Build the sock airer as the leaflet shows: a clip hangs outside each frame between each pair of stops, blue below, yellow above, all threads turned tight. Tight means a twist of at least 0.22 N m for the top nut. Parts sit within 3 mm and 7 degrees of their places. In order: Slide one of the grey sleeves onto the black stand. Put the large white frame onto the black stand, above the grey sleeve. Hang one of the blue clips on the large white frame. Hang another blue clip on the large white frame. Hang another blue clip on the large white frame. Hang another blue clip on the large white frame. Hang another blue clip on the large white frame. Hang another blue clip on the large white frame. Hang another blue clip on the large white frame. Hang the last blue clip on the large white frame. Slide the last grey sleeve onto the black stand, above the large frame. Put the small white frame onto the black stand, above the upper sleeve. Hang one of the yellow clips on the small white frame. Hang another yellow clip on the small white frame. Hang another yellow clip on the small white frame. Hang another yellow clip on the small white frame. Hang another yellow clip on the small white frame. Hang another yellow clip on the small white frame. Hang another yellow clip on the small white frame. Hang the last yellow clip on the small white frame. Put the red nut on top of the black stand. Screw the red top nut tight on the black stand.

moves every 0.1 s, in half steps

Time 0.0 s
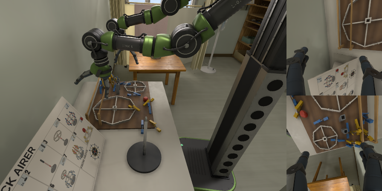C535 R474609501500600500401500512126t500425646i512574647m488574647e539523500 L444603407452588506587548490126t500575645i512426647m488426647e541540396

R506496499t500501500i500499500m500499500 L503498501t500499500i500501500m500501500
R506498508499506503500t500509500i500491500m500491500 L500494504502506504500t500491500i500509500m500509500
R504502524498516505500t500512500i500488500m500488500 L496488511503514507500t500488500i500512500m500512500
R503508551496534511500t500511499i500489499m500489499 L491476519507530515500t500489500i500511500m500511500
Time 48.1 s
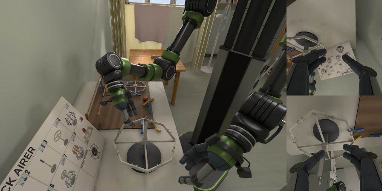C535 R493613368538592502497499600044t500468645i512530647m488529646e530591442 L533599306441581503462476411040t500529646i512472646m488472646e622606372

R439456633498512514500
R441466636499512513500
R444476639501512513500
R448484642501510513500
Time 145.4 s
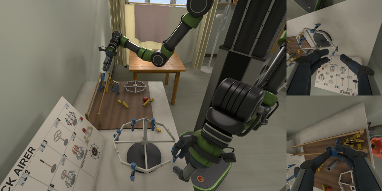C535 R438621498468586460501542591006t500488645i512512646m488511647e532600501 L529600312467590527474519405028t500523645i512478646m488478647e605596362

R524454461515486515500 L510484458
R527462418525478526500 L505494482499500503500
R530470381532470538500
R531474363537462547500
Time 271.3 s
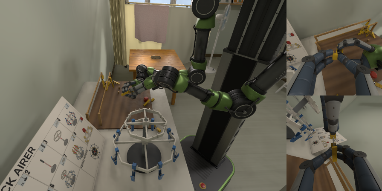C535 R481623430450482415458420542006t500488645i512510646m488511646e585611466 L491613421421559520535516592008t500515645i512489647m488491647e610605387

Lt500491497i500506498m500502498
Lt500493498m500504498
hold
Li500506498
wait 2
Rt500503499i500498500m500496499
Rt500499500i500499500m500499500
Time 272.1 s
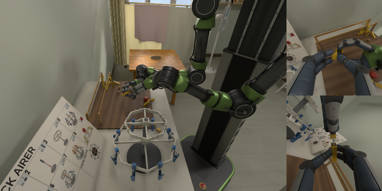C535 R481623430450482415458420542006t500488645i512510647m488512646e585611466 L491613421421559520535516592006t500513645i512489647m488490646e610605387

Rt500499500i500502500m500502500
Rt500498500i500503500m500503500
Rt500497500i500505500m500504500
Rt500492500i500511500m500508500
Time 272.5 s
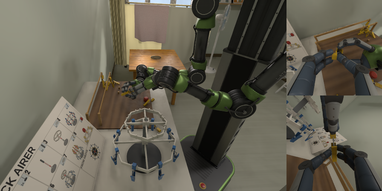C535 R481623430450482415458420542012t500485645i512513647m488514646e585611466 L491613421421559520535516592006t500513645i512489647m488490646e610605387

Rt500492500
Rt500495500
Rm500503500
Ri500501500
R506500504
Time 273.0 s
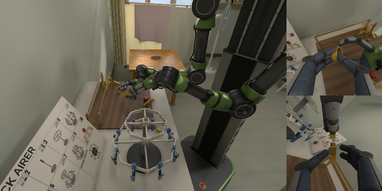C535 R481623430450482415458420542027t500478645i512522647m488521646e585611466 L491613421421559520535516592006t500513645i512489647m488490646e610605387

R510502513t500499500
R520504526501498502500
R528508538502496504500
R534510537509490511500 L502494495501496497500
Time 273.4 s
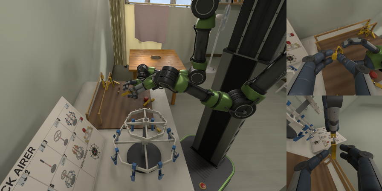C535 R483624433451482415458419541028t500477645i512522647m488522646e586611466 L491613421421559520535516592006t500513645i512489647m488490646e610605387

R534514522519480522500 L501490482502488490500
R530514504529472535500 L499482463504474479500
R527514488535464544500 L495474445507458466500
R526514480537460547500 L493468431510446458500
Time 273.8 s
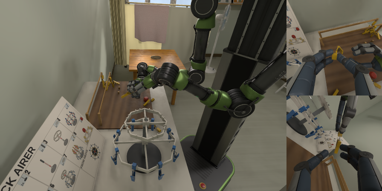C535 R489627435466488407468408523028t500477645i512522647m488522646e584611466 L491611416426567511524511596006t500513645i512489647m488490646e608604387

R526512475537456547500 L492466423513440455500
R526512475535454548500 L493466420513438457500
R528512474536452550500 L493466420514436459500
R526512475534452551500 L493466420517434460500
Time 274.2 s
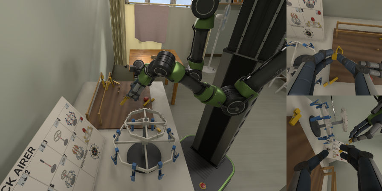C535 R493630431491501400490400500028t500477645i512522647m488522646e580612467 L489607403443582495494502600006t500513645i512489647m488490646e598599386

R526512475531452550500 L493466420518432461500
R525512473530450548500 L493466420519430463500
R525510473528450549500 L493466420518430468500
R523510474528450549500 L493468420519430469500
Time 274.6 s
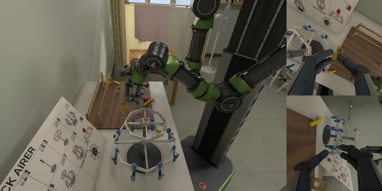C535 R498633426520524405527405482028t500477645i512522647m488522646e578612468 L488601388471595486450497586006t500513645i512489647m488490646e588592383

R526510475526448548500 L495470421521430473500
R526510475526448548500 L495470421522428475500
R527510472526448548500 L495470421523428479500
R527510472526448548500 L498474426522434481500
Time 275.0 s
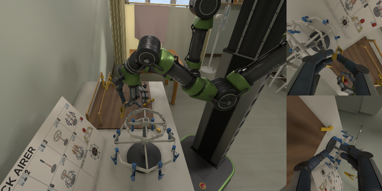C535 R503636422538546420558421482028t500477645i512522647m488522646e577612469 L487596374492599491418498557006t500513645i512489647m488490646e580585377

R527510472526448548500 L502486436519444485500
R527510472526446548500 L509500452513460490500
R530510473525446546500 L514512472506476495500
R530510473523446547500 L516514486
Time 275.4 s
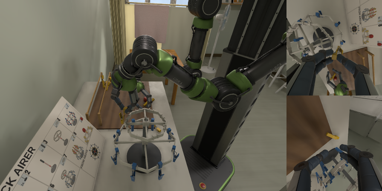C535 R507638418544569443582443494028t500477645i512522647m488522646e578612470 L487595365501600500405501532006t500513645i512489647m488490646e578582372

R530510473523446547500
R530512473523446547500
R530512473523448547500
R529512472524448548500
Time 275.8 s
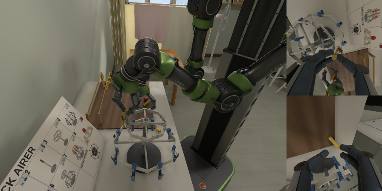C535 R512641414536588468593467517028t500477645i512522647m488522646e582612473 L488597364501600500405501531006t500513645i512489647m488490646e579583372

R532512473524448548500 Li500507497m500503499
R532512473524448548500
R532512474523448547500
R529512476521454541500
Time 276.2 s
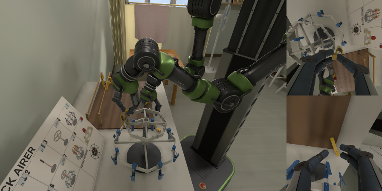C535 R516644410515598491590490543028t500477645i512522647m488522646e585611479 L488597364501600500405501531006t500513645i512490647m488490646e579583372

R523510483516464535500
R515506489510478522500
hold
R505500498502496504500
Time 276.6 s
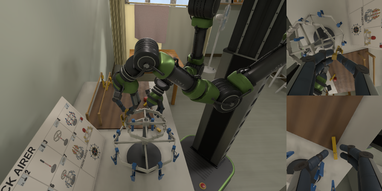C535 R519645408501600500582500557028t500477645i512522647m488522646e586610483 L488597364501600500405501531006t500513645i512490647m488490646e579583372

hold
hold
hold
R504506498 L504500500498498501500
R505516498 L505502502
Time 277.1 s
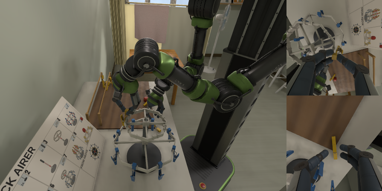C535 R519645407500600500582500558028t500477645i512522647m488522646e586610483 L488597364501600500405501531006t500513645i512490647m488490646e579583372

R505532496 L507506501496496500500
R505544498501500502500 L507510501
R504546498 L507514501497496499500
R504542498 L504518500
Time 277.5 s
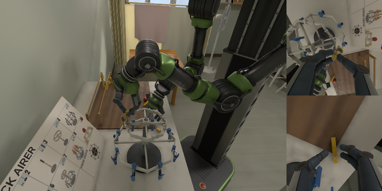C535 R519652407499600501582500558028t500477645i512522647m488522646e586610484 L489599364501600498404502529006t500513645i512490647m488490646e580584373

R504530498 L504518500
R504518498 L504520500
R503508501 L504516500
L504512500
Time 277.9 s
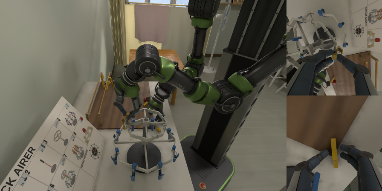C535 R520656407499600501582500558028t500477645i512522647m488522646e587610485 L489602364501600498404502529006t500513645i512490647m488490646e581586374

hold
hold
L502500499
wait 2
Rt500503500i500496500m500496500 Lt500496498i500505498
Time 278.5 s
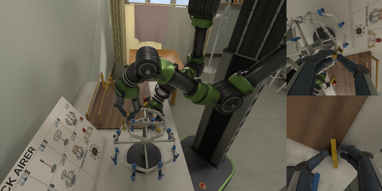C535 R520657407499600500582500558028t500477645i512522647m488522646e587610485 L489603364501600498404502529006t500513645i512490647m488490646e582586374

Rt500504500i500495500 Lt500499500i500502500m500501500
Ri500495500m500496500 Lt500501500i500499500m500499500
Rt500504500i500495500m500495500 Lt500502500i500498500m500498500
Rt500504500i500495500 Lt500503500i500497500m500496500
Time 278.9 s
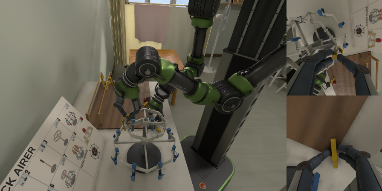C535 R520657407499600500582500558020t500480645i512517647m488518646e587610485 L489603364501600498404502529009t500515646i512489647m488490646e582586374

Rt500504500i500495500m500495500 Lt500504500i500496500m500495500
Rt500504500i500495500m500495500 Lt500508500i500490500m500490500
Rt500504500i500495500m500495500 Lt500506500
Rt500504500i500495500m500495500
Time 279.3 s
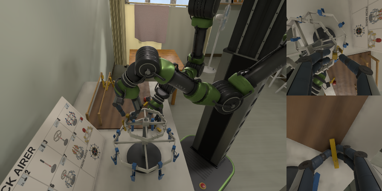C535 R520657407499600500582500558009t500485645i512512647m488512647e587610485 L489603364501600498404502529024t500522646i512480647m488481646e582586374

Rt500499500i500500499m500495500
Ri500500499m500498500
Rt500504499i500496499m500498499
Rt500509497i500493498m500497498 Li500500499
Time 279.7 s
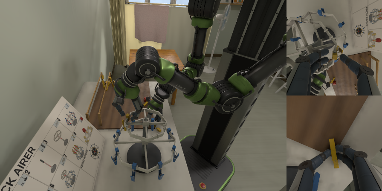C535 R520656407499600500582500558008t500485645i512511647m488509647e587610485 L489603364501600498404502529028t500523646i512478647m488478646e582586374

Rt500510496i500491497m500495497
L503496501
R502490499 L503486501
R502480499t500504499i500493498m500497499 L503472501499502503500
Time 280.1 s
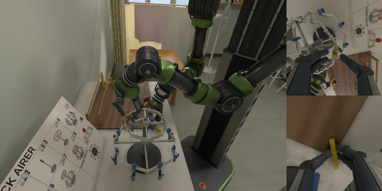C535 R520656407499600501582500558005t500487644i512511647m488509646e587610485 L489603364501600498404502529028t500523646i512478646m488478646e582586374

R502462499 L506452504494508505500
R503448501 L512440508485518507500
R503438501t500505498 L519436513474534511500
R503436501500502500500 L526444519464546516500
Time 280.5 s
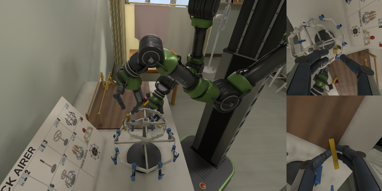C535 R520649407499600500582500558006t500487645i512510647m488509646e586610484 L491594365497599490407501537028t500523646i512478646m488478646e581585375

R504438500501510502500 L530454522456554520500
R505442502500520504500 L532462523454556520500
R509448505499536512500 L531466521453556521500
R510456508497550519500 L533472520450556520500
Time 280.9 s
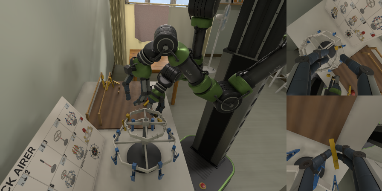C535 R520638407497600500587503549006t500487645i512510647m488509646e584610483 L495586368477592468424504565028t500523646i512478646m488478646e586590380

R516462510493556527500 L534476522450556520500
R516464512486556537500t500506498i500492497m500496499 L533478520448556521500
R517466514477548546500t500507497i500492496 L533482520448554521500
R517466514468540552500t500508497i500491496m500495498 L532484518447552524500
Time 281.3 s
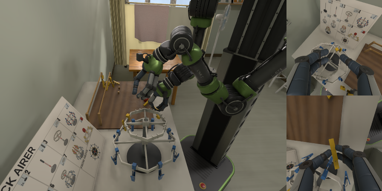C535 R522632409477597497596524517005t500487645i512510647m488509646e583609490 L500582371453575454448519584028t500523646i512478646m488478646e596598384

R517468514461528555500 L533488520446552522500
R515470513455516555500 L532490518446552522500
R515472513452502554500 L532494518446550522500
R513474514449492552500 L532498517444550523500
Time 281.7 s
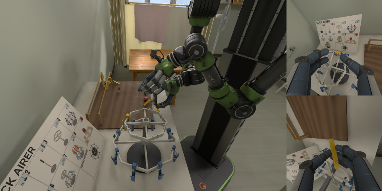C535 R524626411446581479584555495005t500487645i512510647m488509646e579604507 L504580375429552452471541586028t500523646i512478646m488478646e610605385

R513476514447484548500 L532502517443548524500
R510478513449478543500 L531504515443548524500
R509482509458476534500 L532506517443548524500
R508488507469480525500t500506498i500492497m500497499 L531508515442546522500
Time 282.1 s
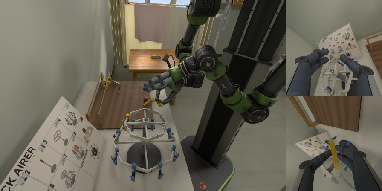C535 R525622413432554451568572485005t500487645i512510647m488509646e573595523 L509580378411525462488567574028t500523646i512478646m488478646e627610385

R506494504482488514500t500505499i500493497 L531512515440546523500
Rm500498499 L530516513440544523500
L530520513438544523500
L530522513438542523500
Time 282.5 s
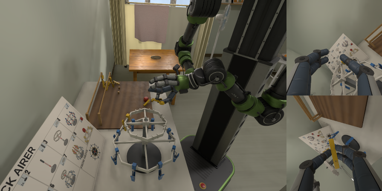C535 R525621413431546444564575482006t500487645i512510647m488509646e573592526 L513582381401502483494588548028t500523646i512478646m488478646e642612384

L530526513437542522500
L529528516437542522500
R502498499 L528530514436540522500
L528532514436538522500
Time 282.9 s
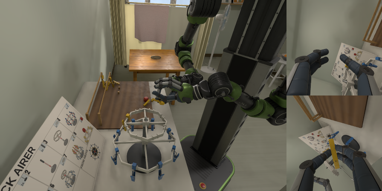C535 R525621413431546444564575482006t500487645i512510647m488509646e573592526 L518586384401488510489598514028t500523646i512478646m488478646e653612385

L528534514433538521500
L528538514433538521500
L526540515433536521500
L526544515432534520500
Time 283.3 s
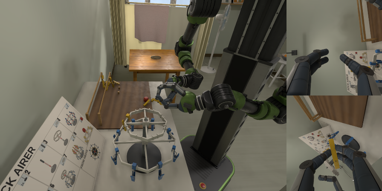C535 R525621413431546444564575482006t500487645i512510647m488509646e573593526 L523593387409485538475595479028t500523646i512478646m488478646e658611387

L526544515432534520500
L526548515431532518500
L526550515431532518500
L527554516431530518500
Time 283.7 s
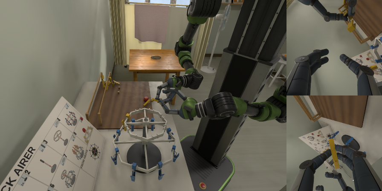C535 R525621413431546444564575482006t500487645i512510647m488509646e573593526 L527601390420495559458576450028t500523646i512478646m488478646e660611389

L527558516430530516500
L525560517432528515500
L521554513442522513500
L516544510458516510500
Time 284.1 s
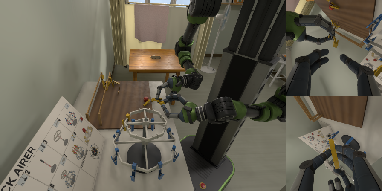C535 R525621413431546444564575482006t500487645i512510647m488509646e573593526 L532612393430515570443547433028t500523646i512478646m488478646e662610389

L511526506476510506500
hold
hold
hold
